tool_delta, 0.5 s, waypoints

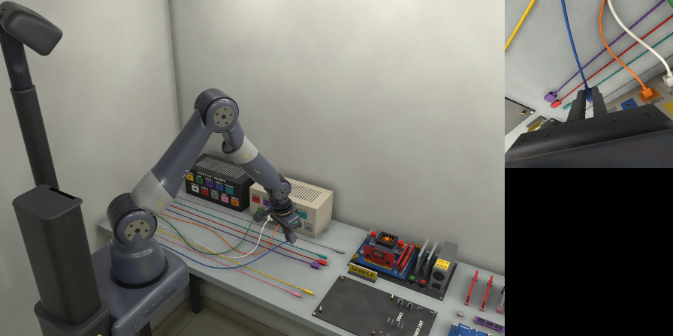R 116 963 1279, 22 97 13, -55 1 84, 15. Base. Camera 1825, 0 48 88, 100 1 0

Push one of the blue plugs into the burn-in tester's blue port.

R458556517489499459485 B500500500
